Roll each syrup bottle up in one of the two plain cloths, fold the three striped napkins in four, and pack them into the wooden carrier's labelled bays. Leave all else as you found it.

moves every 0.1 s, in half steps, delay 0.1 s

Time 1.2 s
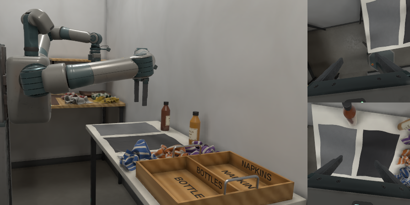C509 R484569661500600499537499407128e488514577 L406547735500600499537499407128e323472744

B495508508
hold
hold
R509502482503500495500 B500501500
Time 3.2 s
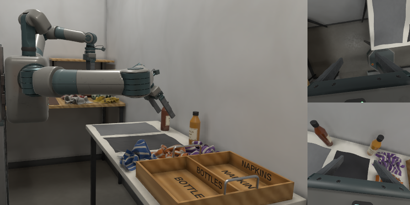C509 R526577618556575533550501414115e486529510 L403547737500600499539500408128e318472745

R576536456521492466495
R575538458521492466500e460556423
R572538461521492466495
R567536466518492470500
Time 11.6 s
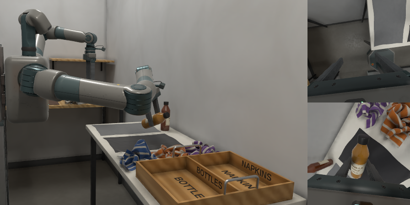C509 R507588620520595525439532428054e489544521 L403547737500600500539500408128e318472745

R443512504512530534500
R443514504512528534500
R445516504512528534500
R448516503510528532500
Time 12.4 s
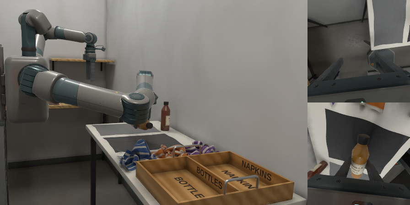C509 R490593622494594534412511454054e487552517 L403547737500600500539500408128e318472745

R468522502506514518500
R475522500505512514500
R482524499
R488526497503504505500
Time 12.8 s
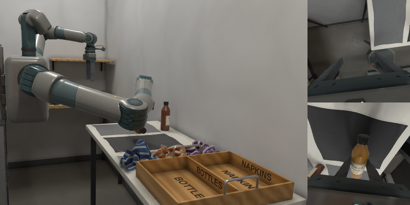C509 R484598622486591538407501463054e484557514 L403547737500600500539500408128e319472745

R492532498
R495538497
R497536497
R497532497
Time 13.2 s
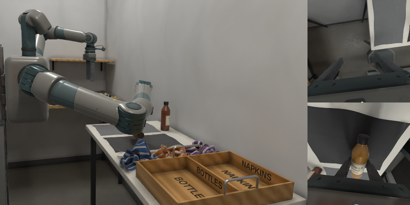C509 R483604622485591539407500464054e483561513 L403547737500600500539500408128e319472745

hold
R499508498
hold
hold
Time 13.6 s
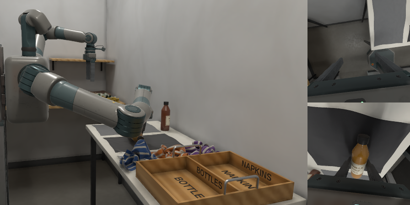C509 R483607622485591539407500464054e483562513 L403547737500600500539500408128e319472745

R498498499
hold
R498500499
R498502499
R498504499
R499504498
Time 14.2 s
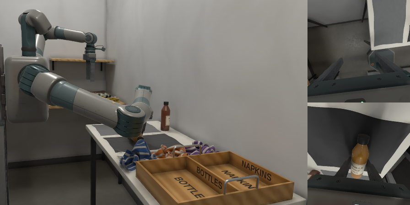C509 R483608622485591539407500464054e482562513 L403547737500600500539500408128e319472745

R499506498
R499506498
R498506499
R498504499
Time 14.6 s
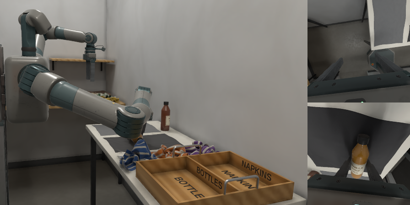C509 R483609622485591539407500464054e482563513 L403547737500600500539500408128e319472745

R498504499
R499504498
R501506498
R501506498
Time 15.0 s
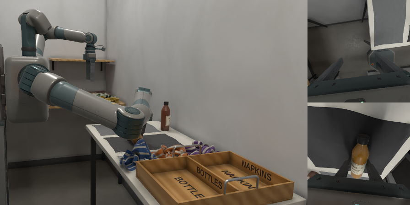C509 R483610622485591539407500464054e482563513 L403547737500600500539500408128e319472745

R499506498
R499498498
hold
hold
hold
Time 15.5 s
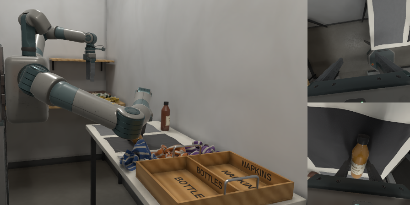C509 R483610622485591540407500464054e482564512 L403547737500600500539500408128e319472745

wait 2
R498502499500500500510
hold
R498504499
hold
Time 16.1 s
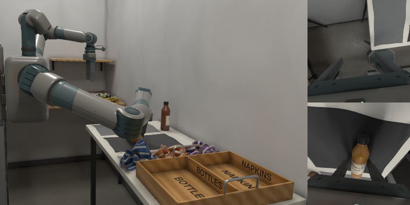C509 R483610622485591540407500464064e482564512 L403547737500600500539500408128e319472745

R498502499500500500506
hold
R499500498500500500510
hold
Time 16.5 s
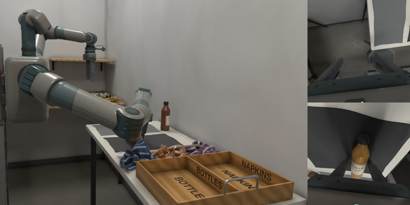C509 R483611622485591539407500464070e482564513 L403547737500600500539500408128e319472745

hold
hold
R499480498
R499458496
R502436492
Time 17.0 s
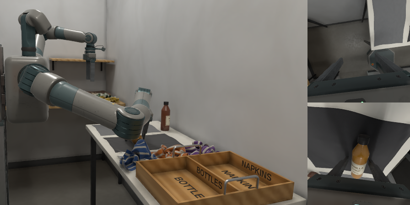C509 R483609622485591539407500464080e482562512 L403547737500600500539500408128e319472745

R503426490
R504428486
R503438482500500500495
R497460470496500499500
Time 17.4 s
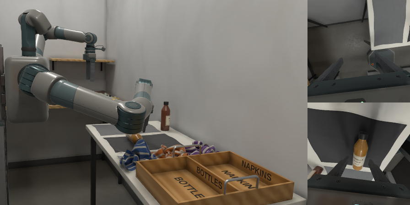C509 R483597620485591539407500464080e484556512 L403547737500600500539500408128e319472745

R490480458491500496495
R472494435481500493500
R455502414474500489495
R446506401468500487500
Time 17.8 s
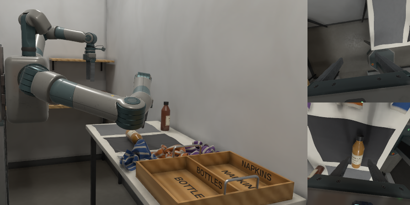C509 R481593612488593533407501465066e483552507 L403547737500600500539500408128e319472745

R443510402466500489495
R452514415470500490500
R463522430473500493495
R470534442477500494500
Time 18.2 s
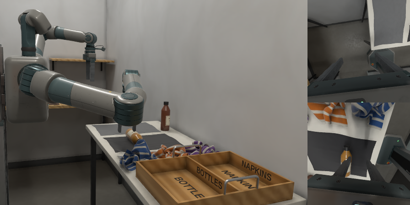C509 R473594598494598518406501465061e482549504 L403547737500600500539500408128e319472745

R474544450481500495495
R476552457483500495500
R479554461485500494495e495514497
R483548471489500495500
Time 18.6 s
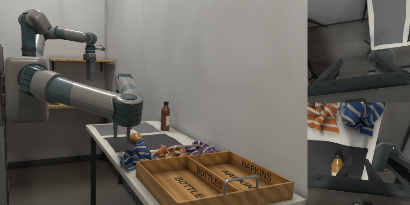C509 R469602588498600505406500465046e481551502 L403547737500600500539500408128e319472745

R489540479492500498495
R493526488494500498500
R498514493498500499497
hold
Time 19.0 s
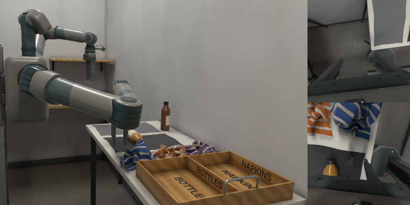C509 R467608585500600500406500465041e480553502 L403547737500600500539500408128e319472745

R499502498500500500500
R498500499
hold
hold
